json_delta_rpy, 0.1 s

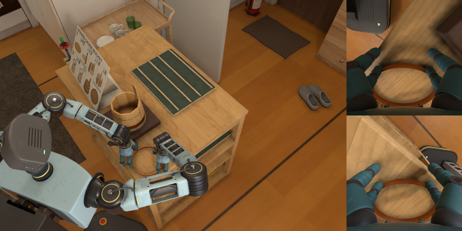R 400 -261 14, 0 3 -100, -99 -14 0, 80, tips 19 -48 131, 19 48 131, -19 49 131, -19 -50 131. L 376 -84 14, 0 -3 -100, 99 14 0, 79, tips 19 48 131, 19 -48 131, -19 -49 131, -19 49 131. Base. Camera -144 -574 1328, 52 23 -82, 35 -94 -5

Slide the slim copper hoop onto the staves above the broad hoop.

{"right": {"position": {"x": 1.2, "y": 1.0, "z": 9.0}, "rotation": {"roll": 0.0, "pitch": -0.1, "yaw": -0.2}, "grip": 0.72}, "left": {"position": {"x": 1.9, "y": 0.9, "z": 8.5}, "rotation": {"roll": 0.1, "pitch": -0.2, "yaw": -0.4}, "grip": 0.72, "middle": {"middle_x": 0.0, "middle_y": 0.9, "middle_z": -0.1}, "ring": {"ring_x": 0.0, "ring_y": 0.6, "ring_z": -1.1}}}
